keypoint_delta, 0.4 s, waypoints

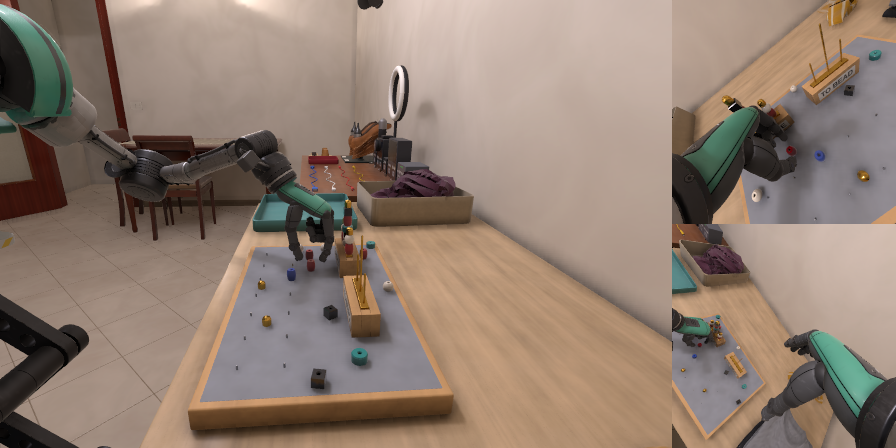R -20 -107 363, 0 100 0, 86 0 50, 96, tips 15 -12 123, 21 106 124, 4 106 125, -13 107 122, -28 104 102. L -44 258 590, -1 99 -15, -100 1 10, 16, tips 15 -25 124, 15 -69 126, 6 -43 74, -10 -40 66, -21 -39 60. Camera 319, 0 32 95, 100 -1 0

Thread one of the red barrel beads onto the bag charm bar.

R500500500 L499515500510500500491500502t500495500i501510500m500499500r500500500l500499500
